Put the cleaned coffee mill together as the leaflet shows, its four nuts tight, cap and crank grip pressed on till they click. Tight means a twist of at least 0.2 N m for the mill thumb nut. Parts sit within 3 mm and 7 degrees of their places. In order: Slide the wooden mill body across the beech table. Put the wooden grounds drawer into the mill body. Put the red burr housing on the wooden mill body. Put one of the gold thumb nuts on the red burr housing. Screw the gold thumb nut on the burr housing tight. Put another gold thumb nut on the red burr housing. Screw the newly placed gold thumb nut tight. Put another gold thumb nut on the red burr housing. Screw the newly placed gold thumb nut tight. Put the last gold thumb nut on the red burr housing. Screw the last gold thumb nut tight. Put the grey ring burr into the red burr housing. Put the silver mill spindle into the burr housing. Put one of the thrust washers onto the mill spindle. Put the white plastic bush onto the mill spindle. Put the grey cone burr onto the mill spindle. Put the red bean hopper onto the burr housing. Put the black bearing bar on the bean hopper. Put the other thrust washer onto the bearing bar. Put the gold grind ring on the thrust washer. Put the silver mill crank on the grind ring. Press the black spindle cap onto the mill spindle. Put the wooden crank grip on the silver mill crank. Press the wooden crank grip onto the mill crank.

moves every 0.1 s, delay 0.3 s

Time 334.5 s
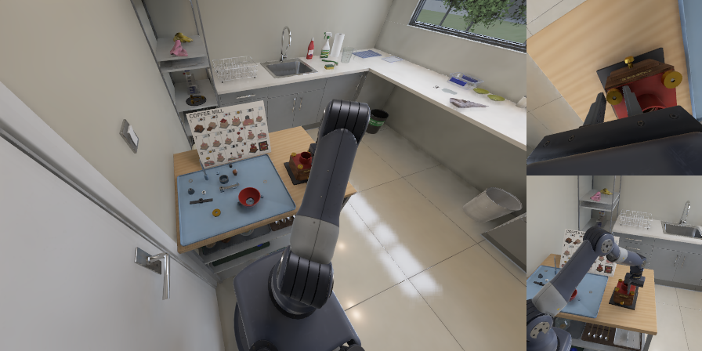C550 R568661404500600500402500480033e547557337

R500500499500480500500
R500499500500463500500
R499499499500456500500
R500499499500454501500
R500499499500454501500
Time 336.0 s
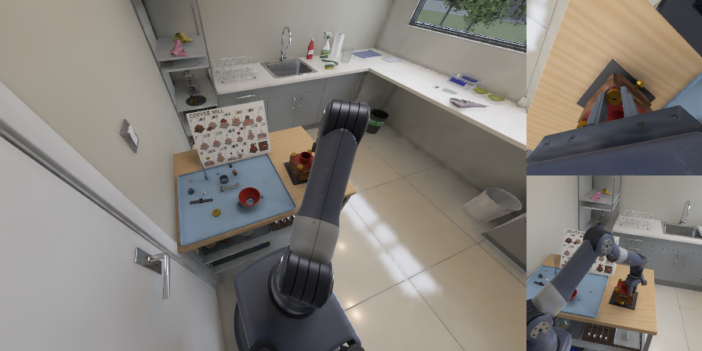C550 R568661404499600500469500405025e547557337

R500499499500533500500
R500499499500540500500
R500500499500539499500
R500500500500525499500
hold
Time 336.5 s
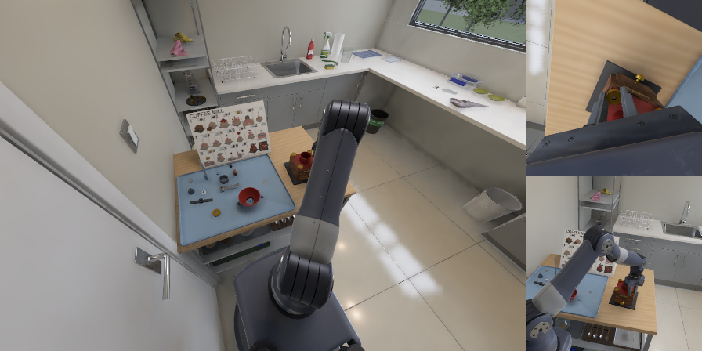C550 R568661404499600500434499425024e547557337

hold
hold
R500499499501501500513
hold
hold
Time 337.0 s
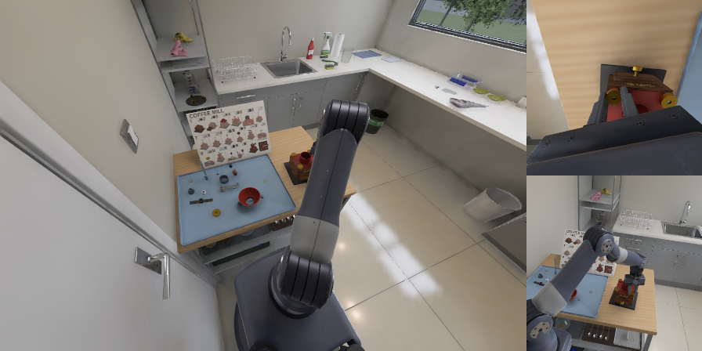C550 R568661404500600500419500441025e547557337

hold
R500493499
R499480499
R490470499500499500469
R475466498
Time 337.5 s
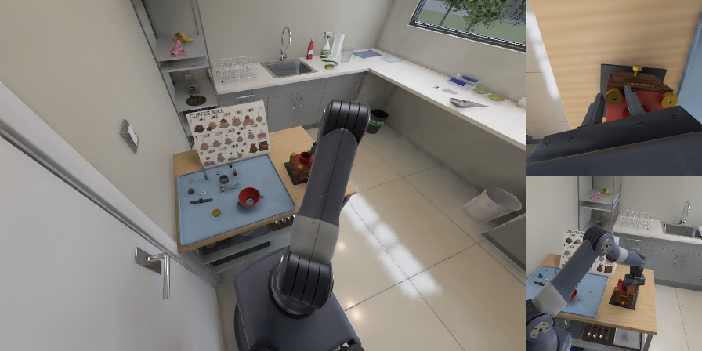C550 R568660404500600501419500442038e547556336

R458472496500498500500
R445486495500498500500
R438499495499498500500
R437504495500498500500
R438507495500498500500
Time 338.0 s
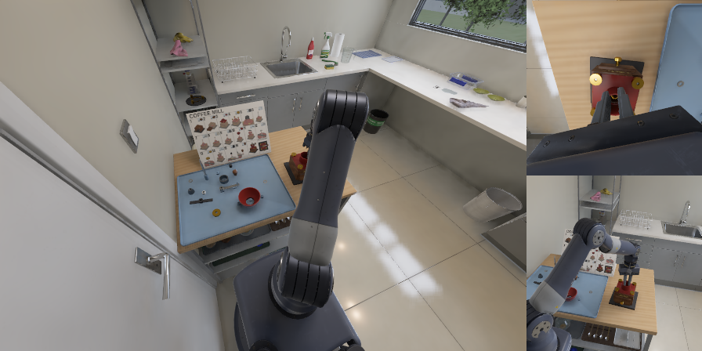C550 R551647402500600501420500439006e537548331

R437512494500498501500
R438515495500498501500
R440515495500498500500
R439515494500498500500
R438515494
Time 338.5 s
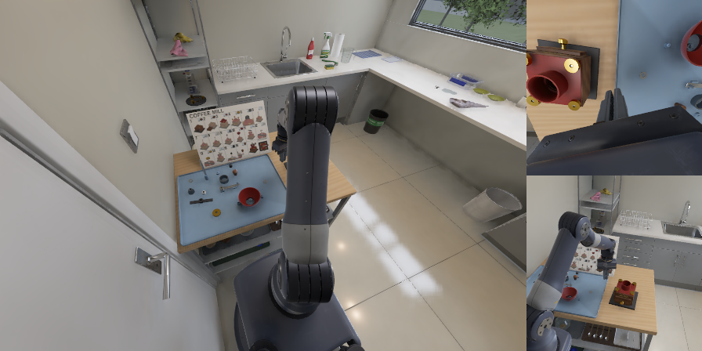C550 R517652400500600500423500436003e521547331

R440515495500498501500
R440515495
R438515495501498501500
R438515494501498500500
R442515494500498500500
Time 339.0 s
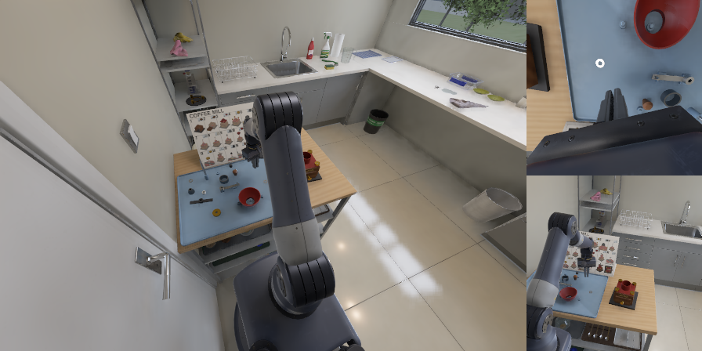C550 R483661397500600500425500434003e504552333

R444514495500498501500
R456511496
R470507497500499501500
R483503498
R494501499
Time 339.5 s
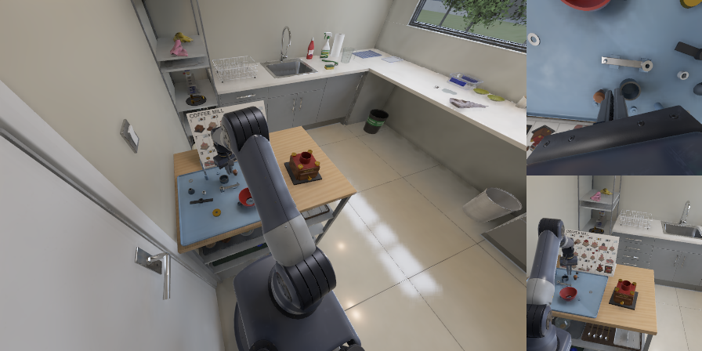C550 R453669394500600500427500431003e488563335

hold
hold
hold
hold
hold
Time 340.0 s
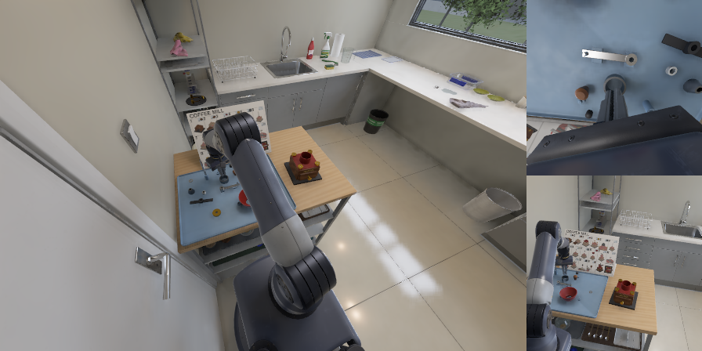C550 R448670394500600500428500431003e485565335

R502499500
hold
hold
hold
hold
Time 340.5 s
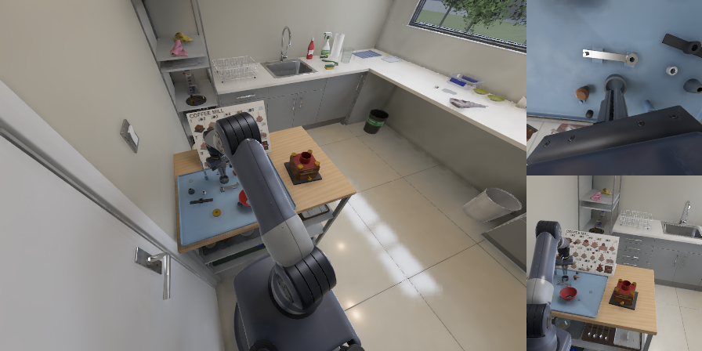C550 R448670394500600500428500431003e485565335

hold
R501499499
hold
hold
R500507499
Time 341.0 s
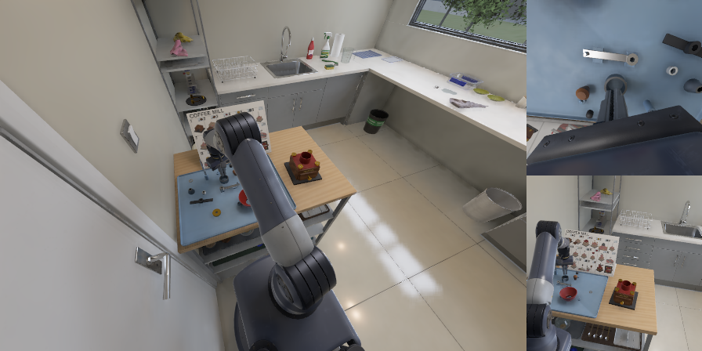C550 R448670394500600500428500431003e485565335

R499516499501500499500
R499519499
R499517499
R501513499
R501510499500500500518
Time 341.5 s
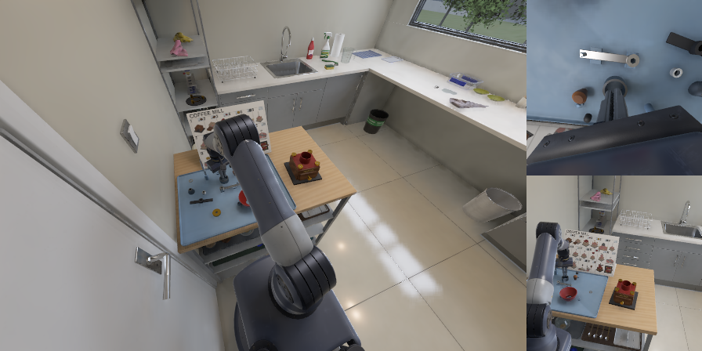C550 R448676394501600501428501431003e484568336

R501505500
R501502500
hold
hold
hold
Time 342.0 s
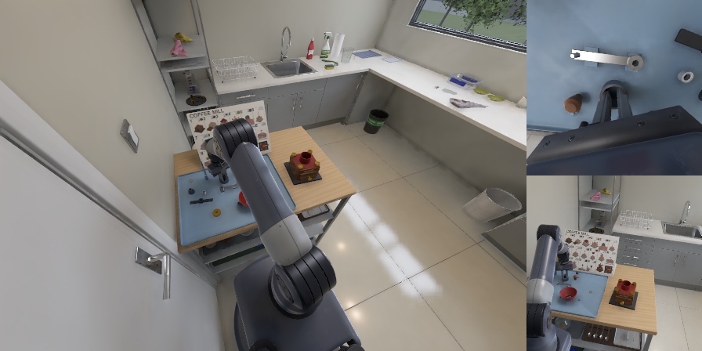C550 R448680394501600500428501431015e483571338

hold
hold
hold
hold
R503488500500500500504
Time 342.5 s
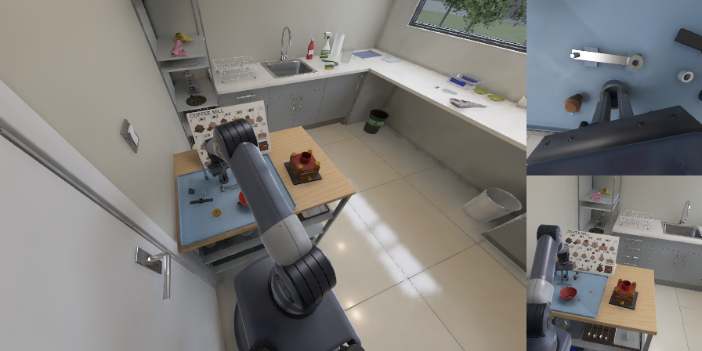C550 R448680394501600500428501431015e483571338

R508475501
R522465503
R538464505
R551469508
R558478509
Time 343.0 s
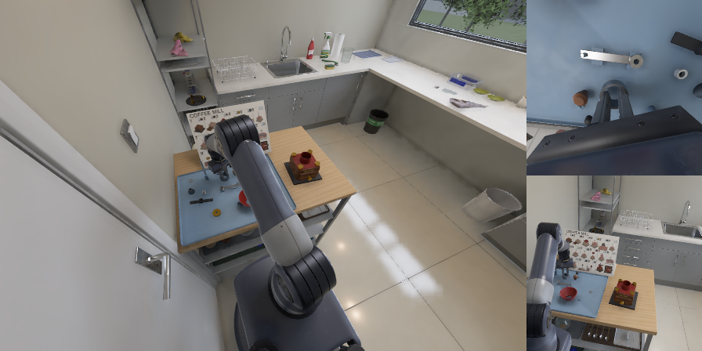C550 R452672394501600500428501431015e487564335

R562481510
R562482510
R562483509500500500500
R561484508
R561483509
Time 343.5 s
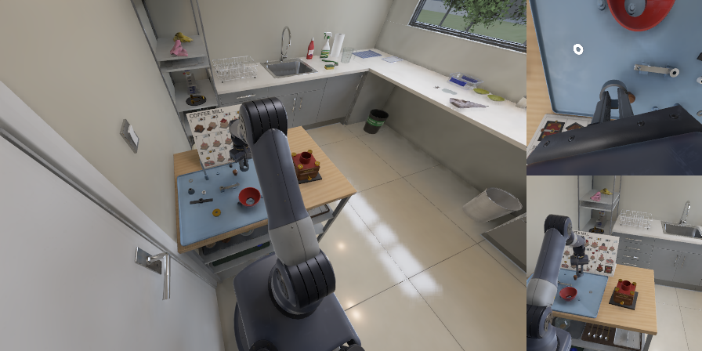C550 R483659400500600501428501431015e504553334

R562482510
R560483509
R562483509
R562483509500500500500
R559485509
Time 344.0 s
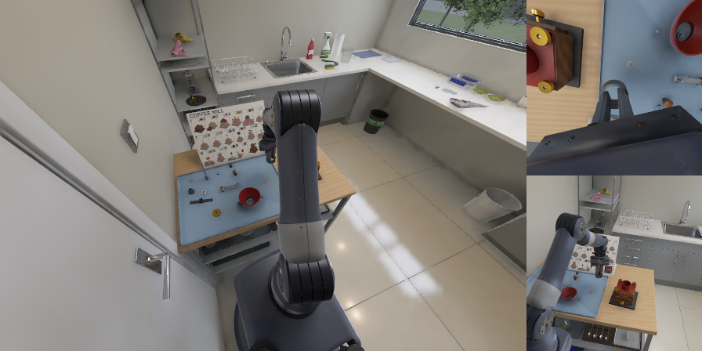C550 R516650405500600501428501431015e521549333

R559489508
R553494507
R540497506
R526498504
R512499501
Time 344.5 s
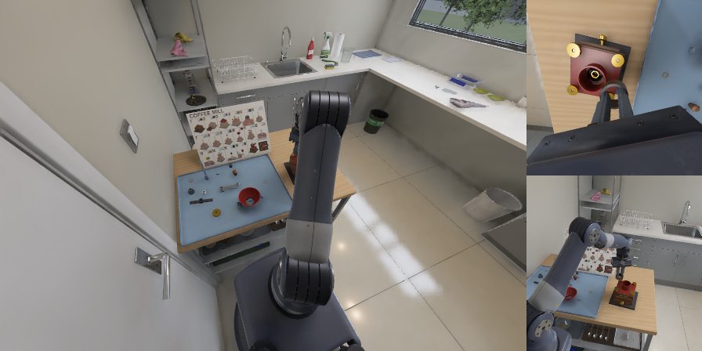C550 R547644410500600501428500431015e535551335

hold
hold
hold
hold
hold
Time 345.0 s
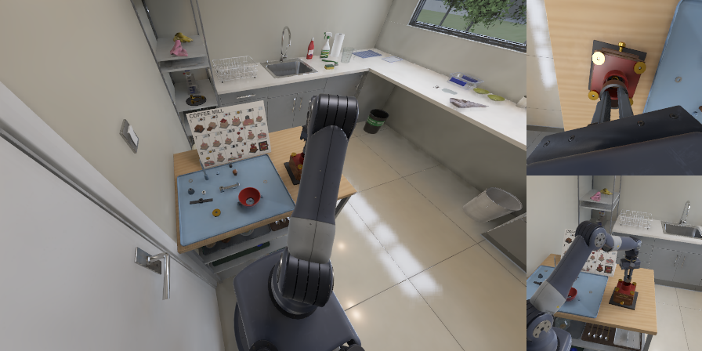C550 R555644412500600501428501431015e539553336

R499499499
hold
R499498499
hold
hold
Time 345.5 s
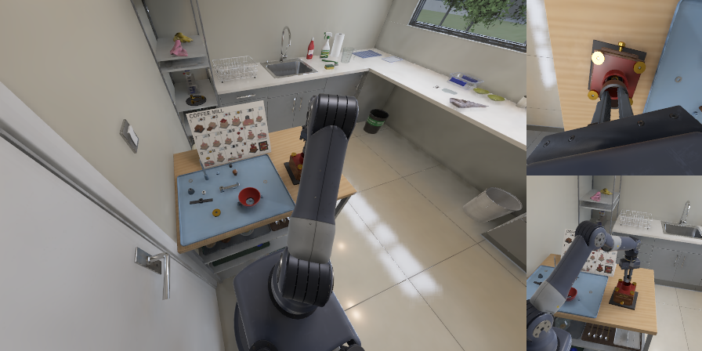C550 R554644412500600501428501431015e539553336

hold
hold
hold
hold
hold
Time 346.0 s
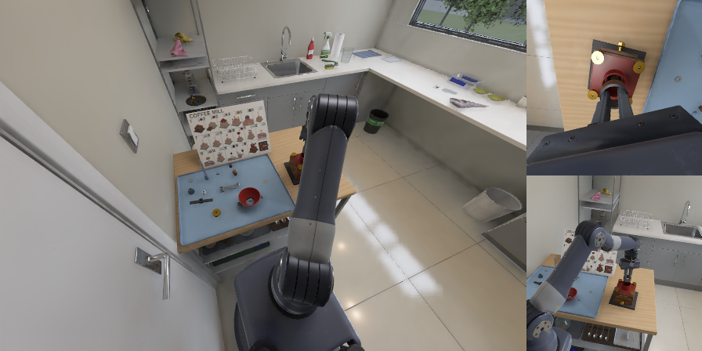C550 R554644412500600501428501431015e538553336

R499509499499500500500
R499517499
R499516499
R500510499
R500508499
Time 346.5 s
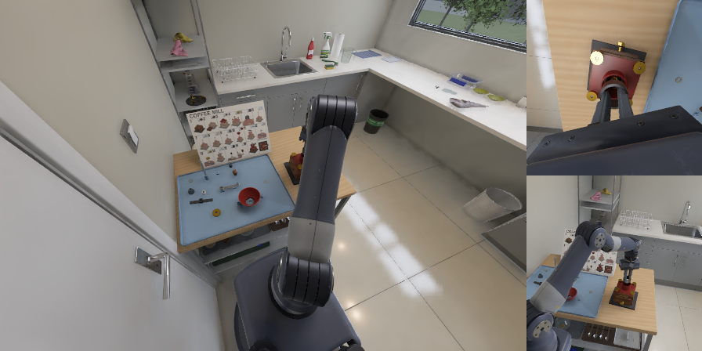C550 R554648412500600500428500431015e539555337

R500509498
R500513498
R500516499
R500515499
R500510499
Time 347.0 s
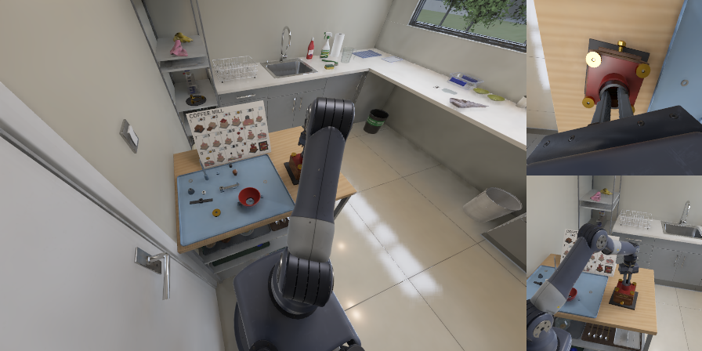C550 R554653412500600500428500431015e539556339

hold
R500500499
hold
hold
R500500499500500500493
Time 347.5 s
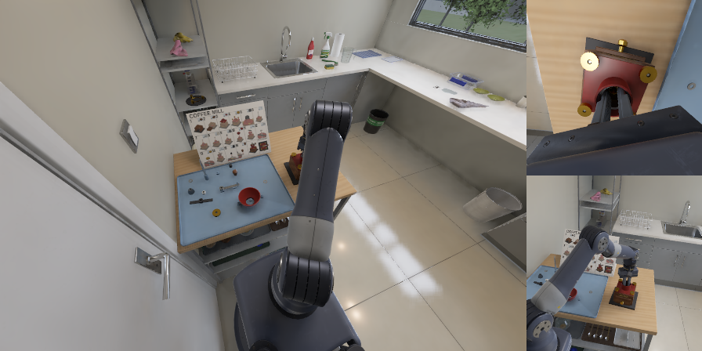C550 R554659412500600500428500431015e539559341

hold
hold
R500499499500500500503
R500492499
R500481499
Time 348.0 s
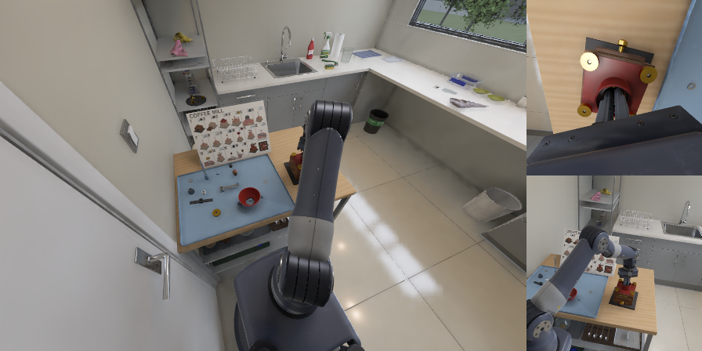C550 R554659412500600500428500431006e539559341

R492472498
R477467497500499500500
R461473495500499500518
R447483494500498500500
R440492492
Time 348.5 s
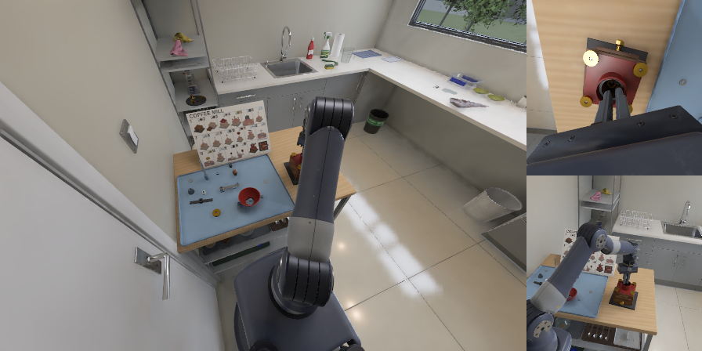C550 R549649411500600500428500431008e536554337

R438496492500498500500
R439496493
R440496493500499501500
R441496493500498501500
R440497492
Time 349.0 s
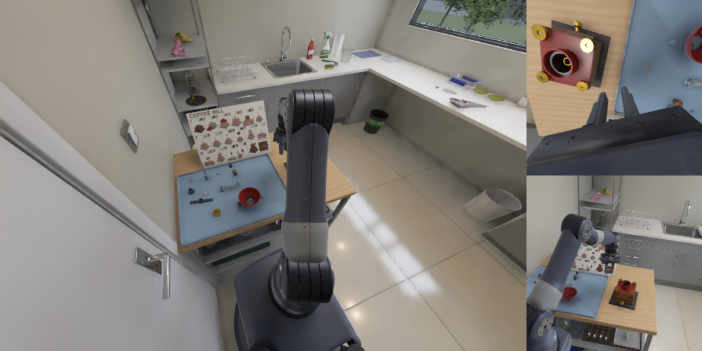C550 R518644408501600500430501428026e522549333

R439497492500498500500
R440496492500498500500
R439496492500498501500
R440496493500498501500
R440496493
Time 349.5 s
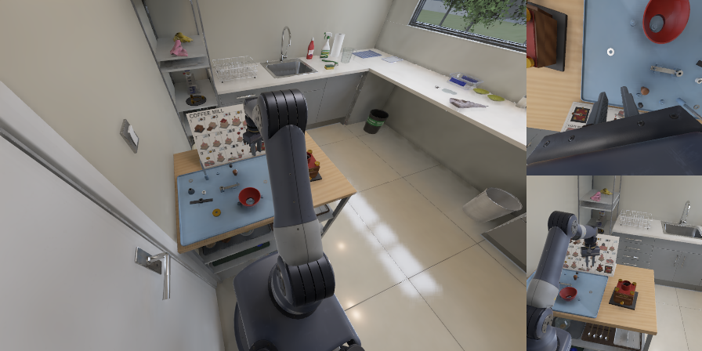C550 R488642404501600500433500426026e510549331

R440496492500499500500
R440497492500498501500
R442497493501498501500
R444497493
R447498492500499500500
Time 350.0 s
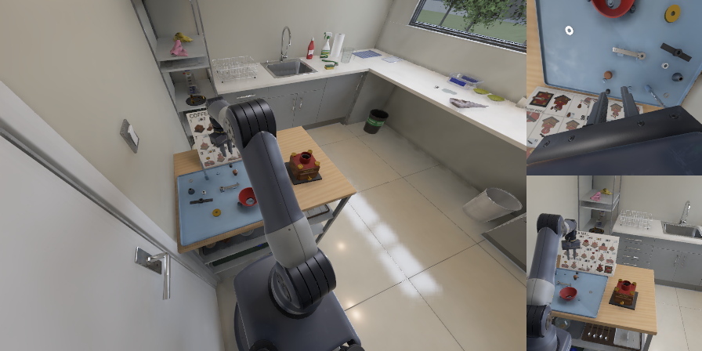C550 R451640400501600499435500424026e491556331

R459501494500498501500
R471504496
R485504498
hold
hold
